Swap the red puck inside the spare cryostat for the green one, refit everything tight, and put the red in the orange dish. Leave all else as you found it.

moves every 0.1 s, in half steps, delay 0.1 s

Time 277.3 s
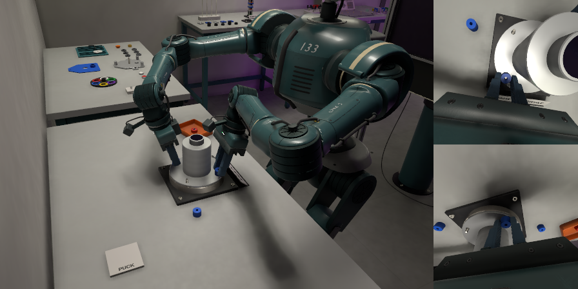C531 R475640456527596508473500596021e470578525 L505638444473596492473500596021e538579375

R502500498498614498500 L500500502502616500500
R502500498498610498500 L500500502502610502500e532466473
R500500498500606498500e500492550 L500500502502606502500
R500500498500602498500 L500500502500602502500
R500500498498596498504 L500500502500596500505
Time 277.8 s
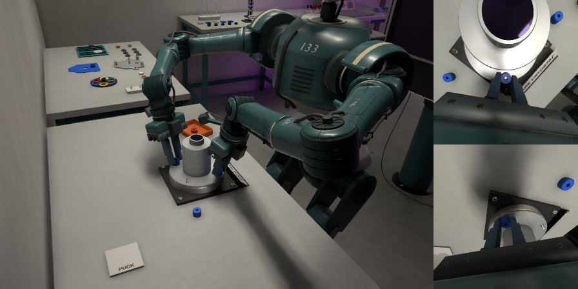C531 R475640456520596481569500573021e469578541 L505638444480596520569500572021e548571366

R500500498498562500500 L500500502500562500500
R500500498500518500510 L500500502500520500510
R500500498500464500507 L500500502500466500507
R500502502500422500500 L500500498500422500500
R500502502500402500500 L500500498500402500500
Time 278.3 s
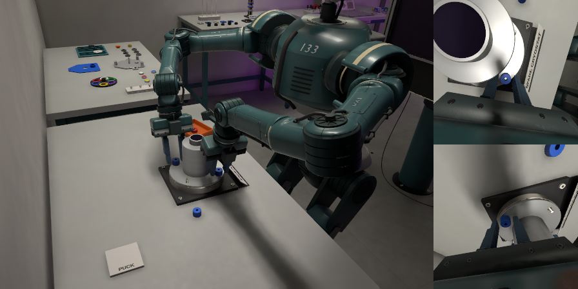C531 R475640455513596474589500545030e470577544 L505638444488596526590500544028e548570366

R500500500500396500500 L500500500500396500500
R500500498500392502500 L500500500498392500500
R502500500500386502500 L500500500498386500500
R500500500500384502500 L500500500500384500500
R500500500500384502500 L498502500500384500500
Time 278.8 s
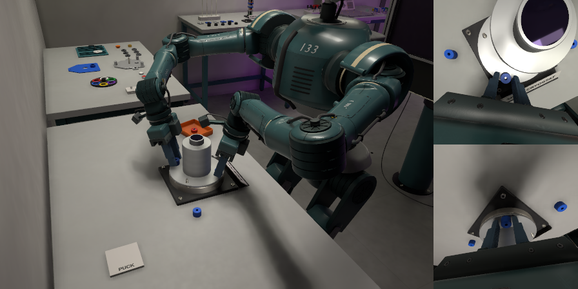C531 R475640455528596496513500599028e469578532 L505638444472596504515500599028e543575371

R500500500500410500497 L500502500500408500497
R500500500500454500500 L500500500500452500500
R500500502500510500474e498492504 L500500500500510500475
R500500500500568500500 L500500500500568500500
R502500498500604500500 L500500502502604500500e540468456
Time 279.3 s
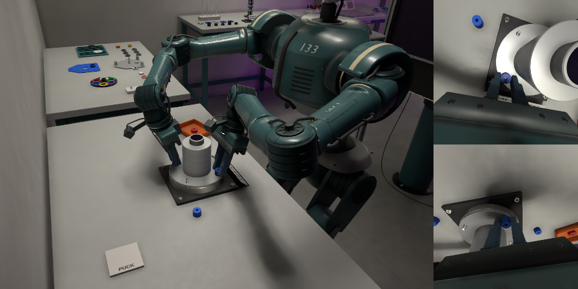C531 R475640456526596512457500590021e470577523 L505638444474596488458500591021e536579377

R502500498500616500500 L500500502502616500500
R502500498498616498500 L500500502502616500500
R500500498498608498500 L500500502502610502500e532470475
R500500498498606498500 L500500502502608502500
R500500498498604498500 L500500502500604502500
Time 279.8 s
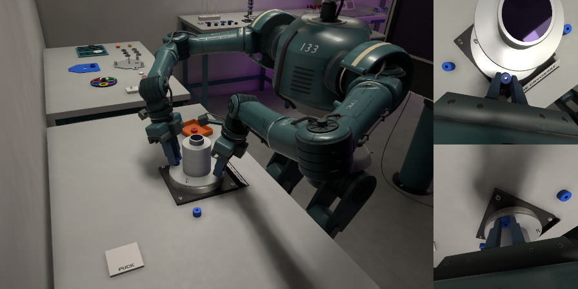C531 R475640456524596485553500585020e469578538 L505638444476596515554500584021e547572367

R500500498498594498506 L500500500500594500504
R500500498500562500500 L500500500500562500500e498492500
R500500500500524500500 L500500500500524502500
R500500500500506500500 L500500500500506502500
L500500500500502500500
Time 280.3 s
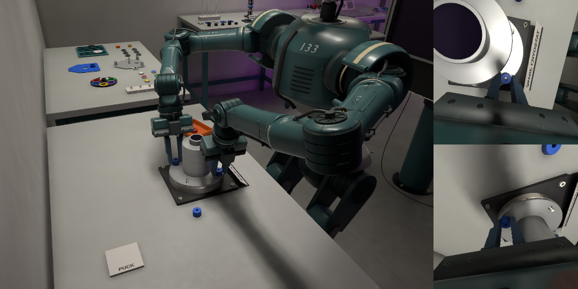C531 R475640456509596473594500533020e470577545 L505638444491596527595500533021e548569366

hold
hold
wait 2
R500500498500458500510 L500500500500458500510
R500500500500416500508 L500500500500416500507e504516500
R500500500500400500500 L500500500500400500500
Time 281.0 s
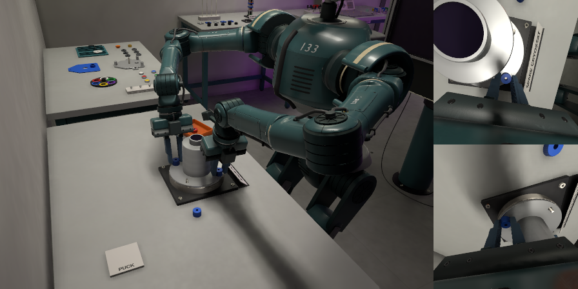C531 R475640456512596474590500544023e470577544 L505638444487596526590500543026e548569366

R500500500500398500500 L500500500500396500500
R502500500500392500500 L500500502500392500500
R502500500500386502500 L500500500500386498500e459518534
R500500500500384502500 L500500500500384498500
R500500500500384502500 L500500500500384500500
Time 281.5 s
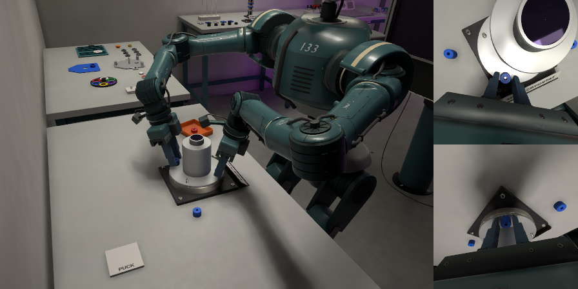C531 R475640456528596496513500599028e469578532 L505638444472596504515500599028e543575371

R500500500500408500496 L500500500500408502497
R500500500500454500500 L500500500500454500500e482506522
R500500500500510500472 L500500500500510500473
R500500500500568500500 L500502500500568500500
R500500498498606500500e493498557 L498502500502604500500
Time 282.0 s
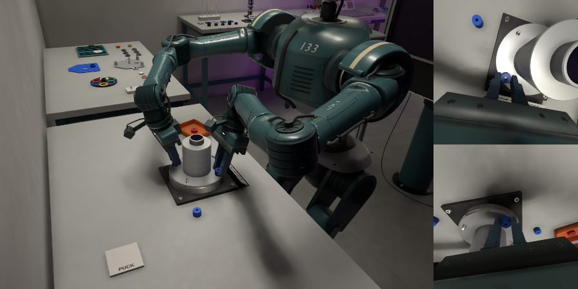C531 R475640456526596513457499590021e470577523 L505638444474596488458500591021e536578377

R500500498498616500500 L498502500502616500500
R500500498498612498500 L498502502500614500500e541470460
R500500498498608498500 L498502502502608502500e530462475
R500500500500604498500 L498502502502604502500
R500500500500600498500 L498502502502600500500
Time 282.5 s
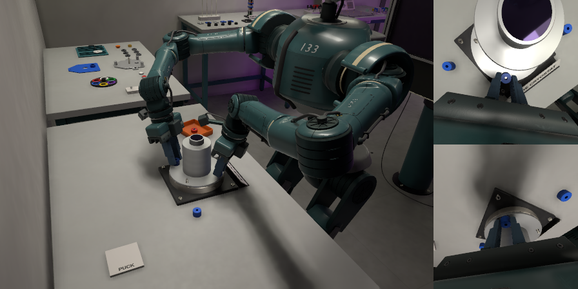C531 R475640456524596485553500585021e469577538 L505638444476596515554500584020e546571367

R500500500500596498505 L498502502502598500506
R500500500500564498500 L498500502502564502500
R500500500500524500510 L498500502502522502510
R500500500500470500507 L500500502500470500508
R500500500500424500500 L502502500500426500500e506532499
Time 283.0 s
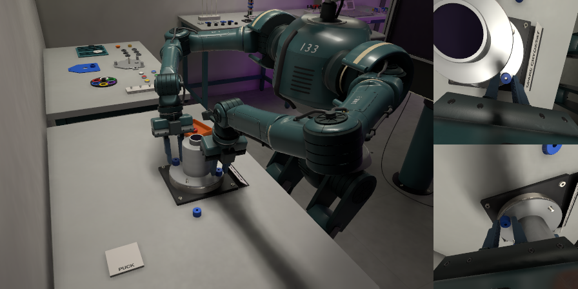C531 R475640456510596473594500535030e470576545 L505638444490596527594500534029e548569366

R500500500502402500500 L500502500500402500500
R500500500502398500500 L500500498500396500500
R500500500500392500500 L500498500500392500500
R502502500500390500500 L500500502500390500500
R502500500500386500500 L500502500500384500500
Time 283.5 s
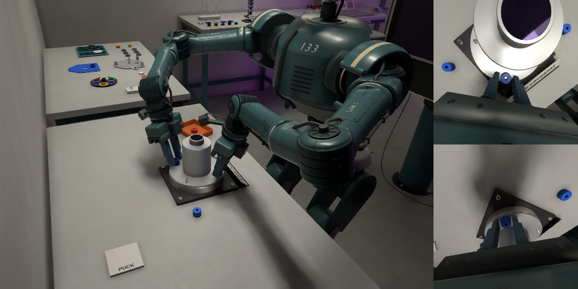C531 R475640456527596490536500593028e469577535 L505638444473596511537500593028e546576368

R500500500500384500500 L500500500500384498500
R500500500500404500497 L500500500500406500496e460518546
R500500500500448502500 L500500500498448500500
R498500500498500502475 L500500500500500500473
R500500500498552500500 L500500500502550500500
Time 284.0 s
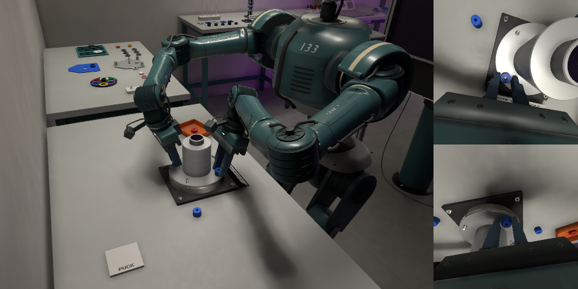C531 R475640456525596514452500588025e470577522 L505638444474596487454500589024e536582378

R500500498500584498500e496502543 L500500500502584500500
R500500498500594498500 L500500502500594500500
R500500498498596500500 L500500502500596500500
R500500498498596500500 L500500502500596500500
R500500498500596498500 L500500502502596500500
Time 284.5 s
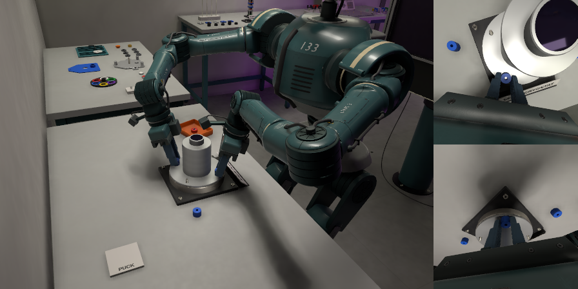C531 R475640456528596495519500598020e469578533 L505638444472596506520500598020e544577370

R500500500500596498500 L500500502502596500500
R498500500500580500500e501492532 L500500500500580502500
R498500500500546500500 L500500500500546502500e504490498
hold
R500500500500504500500 L500500500500506500500
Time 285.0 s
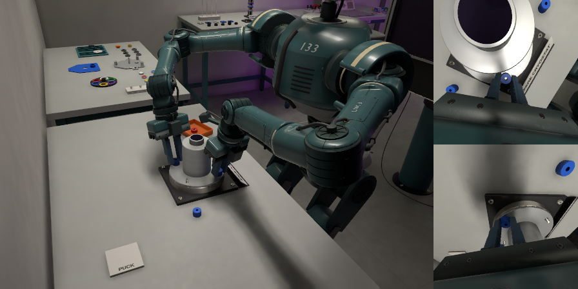C531 R475640456518596477579500562020e469577542 L505638444482596523579500561020e549574366

hold
hold
R500500500500534500500
R500500500500560500500
R500500500500550498500
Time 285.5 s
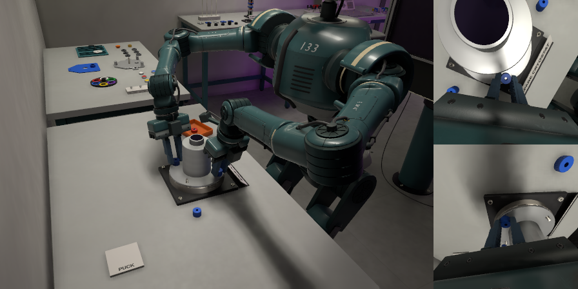C531 R475640456515596476584500554021e469577543 L505638444483596523580500560020e549573366

R500500500500522498500
hold
hold
R500500502500502500510 L500500500500502500510
R500500502500502500507 L500500500500502500508
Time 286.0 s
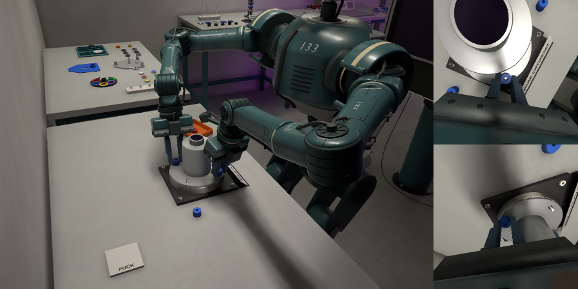C531 R475640455510596473594500534021e470576545 L505638444483596523580500560020e549574366

hold
hold
R500498500 L500498500
R500490500 L500490500
R498478500 L502478500
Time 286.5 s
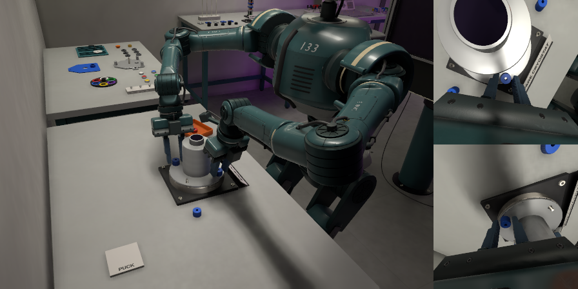C531 R475640456510596473594500533028e470576545 L505638444483596523581500559028e549573366

R490460505 L512460495
R481444510500498500500 L519444490
R481428514500496500500 L517428484500502500500
R488420519500494500505 L512422479500504500505
R503432530500492500500 L495432464500506500500
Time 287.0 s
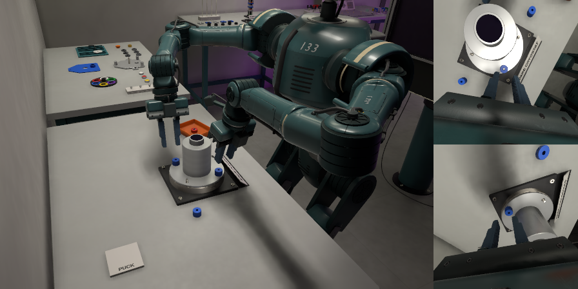C531 R471625458510596473594500534028e470571548 L508624441483596523581500558028e553567363

R520458540502490500500 L474452452500508500500
R533500553502490500500e512496549 L460488437500508498500
R540538565500490500500e518510563 L453526428500508498500
R545562572500490500500 L456558430500508500500e519522490
R544568570500490500500 L460572435500508500500e509526493
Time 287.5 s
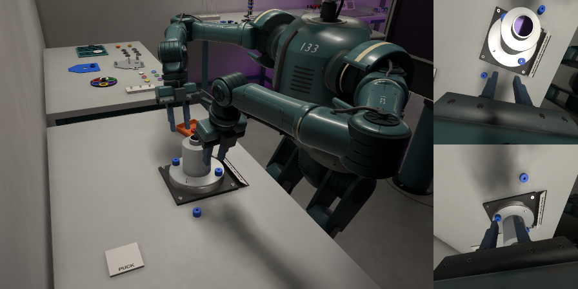C531 R479623472512596474590500543033e473568559 L500620426485596525585499553033e561565359

R540564565500492500500 L465572441498506502500
R535556557502492500500 L469566449498506502500
R526540542 L479546464
R514522523500498500500 L486526479500502500500
R505510512 L493512491
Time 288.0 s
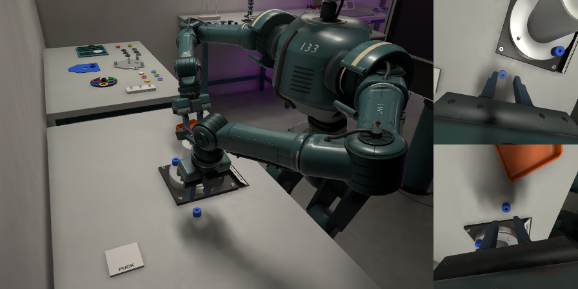C531 R488637486514596475588500548033e479574574 L492635413486596525588500548033e562572358

L498504498
hold
hold
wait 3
R500514500 L500512500
R500528498 L500528502
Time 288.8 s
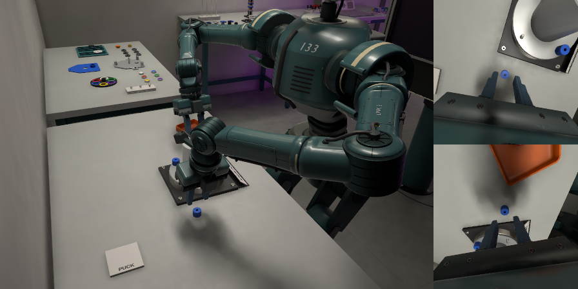C531 R488638487514596475587500549033e480574575 L491636413486596525588500548033e562573359

R500542498 L502544502
R500548500 L502548500
R500538500 L500538500
R500522500 L500522500
L500508500
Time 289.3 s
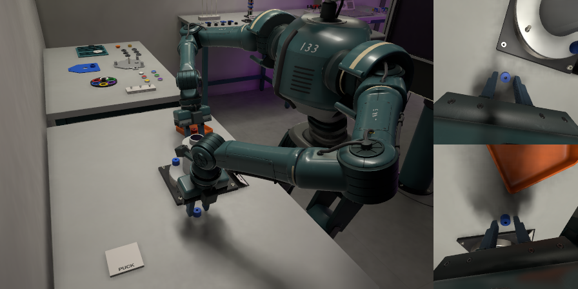C531 R488648487514596475587500549033e480579574 L491646413486596526588500548033e561577359

R500502500 L500502500
R498500500500500500467 L500500500500500500467
hold
hold
hold
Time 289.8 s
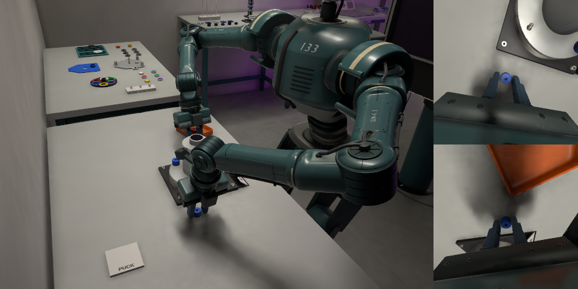C531 R488649487514596475587500549021e480579574 L491647413486596525588500548023e561578359

hold
hold
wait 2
R502488498 L498490502
R504474496 L496474504
R509454489 L491452513
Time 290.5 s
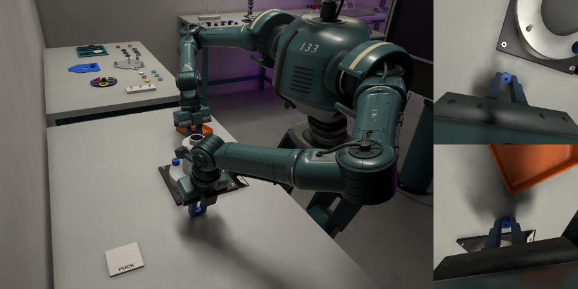C531 R488647487514596475587500549020e480579574 L491646413486596526588500548020e561577359

R516438478 L484438525
R525438460e477476462 L476440542
R533450443e468480439 L467452557
R532472433e467492425 L468474565
R526492431e471500424 L476492566
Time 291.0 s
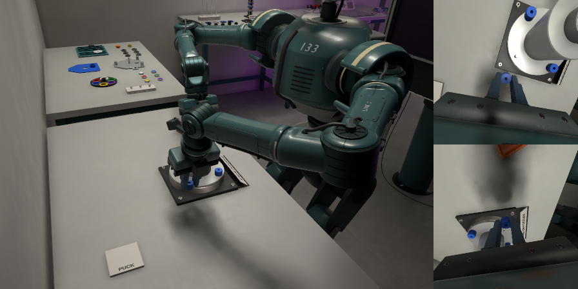C531 R495633475513596475587500549020e474573562 L485632425487596525588500548020e551572365

R513508445e481506439 L489506555e464496525
R500516460 L499512538
R496516476 L504512522
R497512490 L503510510
L502506504
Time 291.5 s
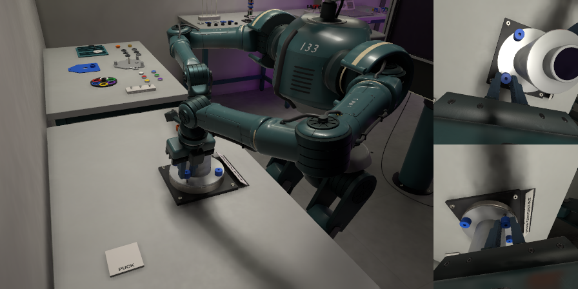C531 R496636465514596475587500549020e471575552 L484634434486596525588500548020e545572368

hold
hold
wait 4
R500504500 L500504500
R500508500 L500508500
R500512500 L500510500
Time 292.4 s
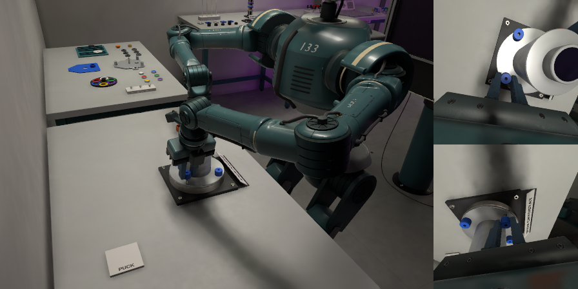C531 R496637465514596475587500549020e471576552 L484635435486596525588500548020e545572369

R500512500 L500512500
R500512500 L500512500
R500510500500506498500 L500510500500506500500
R500506500500542500500 L500506500500544500500
R498502500500582500500e504520502 L500502500500584500500
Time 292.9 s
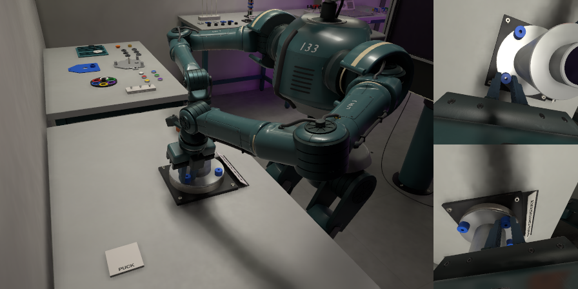C531 R496639465513596474590500544020e471578552 L484638435488596526590500543020e544574369

R498502500500602498500 L500502500500602500500
R498502500500606498500 L500502500500604500500
R498502500500610498500 L502502500500608500500
R498502500500614498500 L502502500500612500500
R498502500500614498500 L502502500500614500500
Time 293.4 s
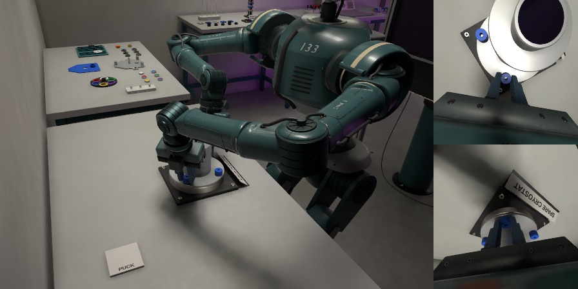C531 R496639465489596474592500461020e471583548 L484638435512596526592500460020e538576375

R498502500500616500500e500530434 L500502500500616500500
R498502500500588500500 L500502500500588500500
R498502500498544500500 L500502500500544500500
R498502500498514500500
L500502500500502500500
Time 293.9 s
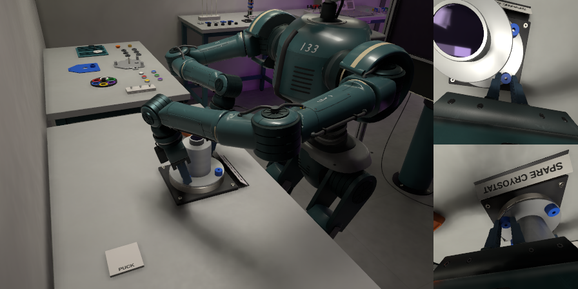C531 R496639465473596490534500406020e471590534 L484638435527596509533500406020e529576385

hold
hold
R498502500500498500506 L500502500500500500505
R498502500500490500510 L502502500500492500510
R498502500500450500508 L502502500500452500508
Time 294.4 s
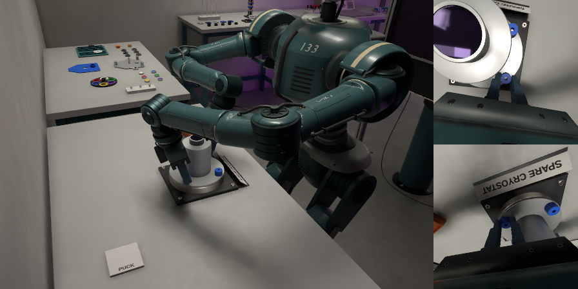C531 R496639465473596490534500406024e471590534 L484638435527596509533500406025e529576386

R500500498500408500500 L500500500500408502500e532502459
R502500500500388500500 L498498500500388502500
R502500500500386500500 L498498500500386500500
R500500500500386500500 L500500500500386500500e542494456
R500500500500390500500 L500500500500390500500
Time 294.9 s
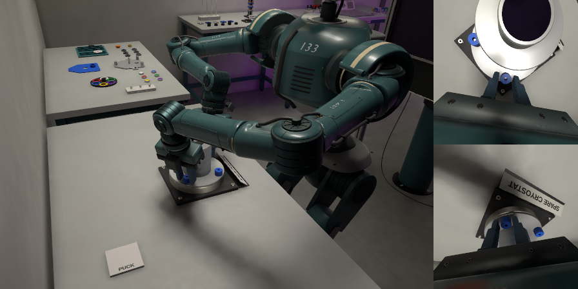C531 R496640465490596473594500465028e471584547 L484638435510596526593500464028e537576376

R500498500500390500500e498460518 L500500500500390500500
R500498500500394502496 L500500500500394500496
R500500498500424502500 L500500500502424500500
R502500500500464500473 L500500500502466500475
R500500500500520500500 L500500498500520500500
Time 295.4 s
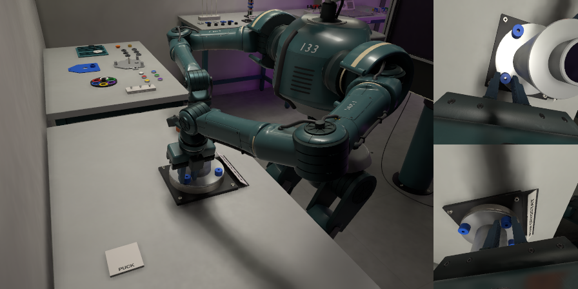C531 R496640465514596475588500547021e471577552 L484638435486596526589501546022e545574369

R498500500500572500500e504518504 L502502500498572498500
R498500500500598500500 L502502500500598498500
R498500500500604500500 L502502500500606500500
R498500500500608500500 L502502500500608500500
R498500500500614500500 L500502500500612500500
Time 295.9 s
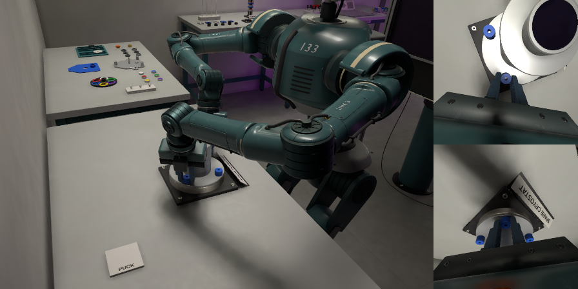C531 R496640465494596472597500478021e471581551 L484638435507596528597500476021e541576373

R498500500500614500500e497526442 L500502500500614500500
R500500500498614498500 L500502500500616500500
R500500500498600500505 L500500500500598500504
R500500500498558500500 L500500500500556500500
R500500500498502500510 L500500500500502500510
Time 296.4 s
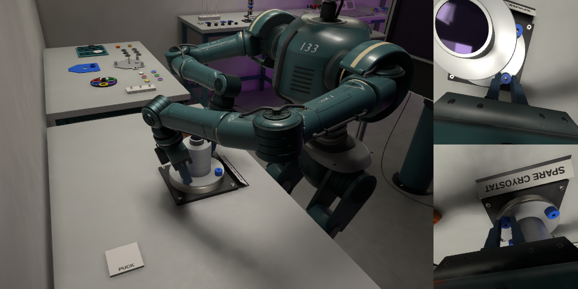C531 R496640465473596490535500406021e471589534 L484638435527596510534500406021e529576385

R500500500500442500507 L500502500500444500507
R500502500502402500500e495466559 L500502500500402500500e532498455
R500500500500388500500 L500500500500386500500
R502500500500384500500 L500498500500384500500
R502500500500388500500 L500500500500388500500
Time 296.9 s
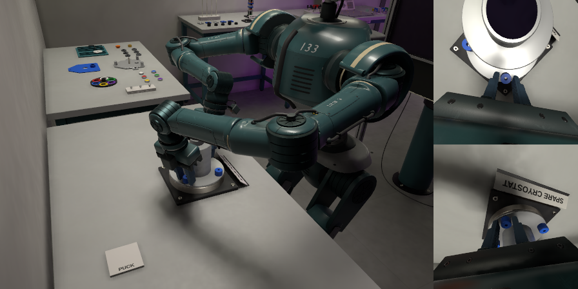C531 R496640465489596474592500462028e471582548 L484638435511596526592500461028e538576375

R500500500500394500500e501468532 L500500500500394500500
R500500500500394500500 L500500500500394500500
R500498500500398500497e498478500 L500498500500400500497
R500500500500432500500 L500498500500434500500
R500500500500476500472 L500500500500476500473
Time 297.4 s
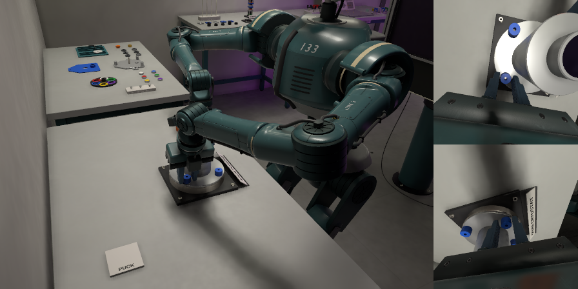C531 R496639465513596474590500543025e471577552 L484638435488596526591500542025e544574369

R500500500500530500500 L500502498500530500500
R498500500500578502500 L502502500500578498500
R498500500500602500500 L502502500500600498500
R498500500500606500500 L500502500500606500500
R498500500500608500500 L500502500500608500500
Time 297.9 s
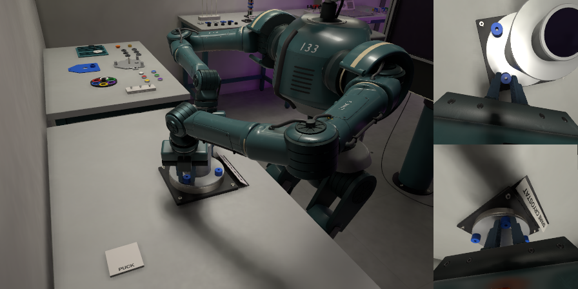C531 R496640465498596471600500492021e471578551 L484638435502596528600500492020e542575371

R498500500500612498500 L500502500500612500500
R498500500500616498500 L502502500500616500500
R500500500500614500500 L502502500500614500500e462492546
R500500500498590500504 L502502500500590500505
R500500500498548500500 L502502500500548500500
